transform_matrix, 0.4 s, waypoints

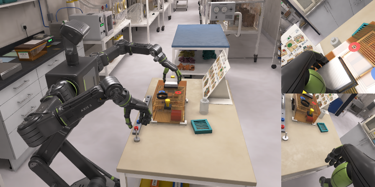R 412 -309 1112, -1 0 -100, 65 76 0, 38, tips 15 20 124, 21 74 125, 4 73 125, -12 74 122, -28 76 109. L 496 366 1011, -1 -3 -100, -100 2 1, 74, tips 16 -4 125, 21 -92 126, 4 -92 126, -13 -92 122, -27 -89 109. Base. Camera 625 -1154 1665, -20 88 -44, 98 19 -5
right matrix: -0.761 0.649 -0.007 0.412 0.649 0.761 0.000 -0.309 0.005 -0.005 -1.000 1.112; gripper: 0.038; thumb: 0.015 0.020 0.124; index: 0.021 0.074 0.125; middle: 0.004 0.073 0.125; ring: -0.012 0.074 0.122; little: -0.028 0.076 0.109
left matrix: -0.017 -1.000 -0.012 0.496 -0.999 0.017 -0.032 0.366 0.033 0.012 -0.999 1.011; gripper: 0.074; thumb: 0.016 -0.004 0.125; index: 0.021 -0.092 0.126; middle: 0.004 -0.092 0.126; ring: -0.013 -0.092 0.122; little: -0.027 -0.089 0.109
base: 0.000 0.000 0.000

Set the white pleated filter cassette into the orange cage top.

right matrix: -0.759 0.651 -0.007 0.412 0.651 0.759 -0.002 -0.310 0.005 -0.006 -1.000 1.112; gripper: 0.039; middle: 0.004 0.074 0.126; little: -0.027 0.075 0.110
left matrix: -0.008 -1.000 -0.010 0.495 -0.999 0.008 -0.032 0.367 0.033 0.009 -0.999 1.005; gripper: 0.059; thumb: 0.015 -0.005 0.125; index: 0.021 -0.093 0.126; middle: 0.004 -0.093 0.125; ring: -0.013 -0.093 0.122; little: -0.027 -0.091 0.109
base: 0.000 0.000 0.001
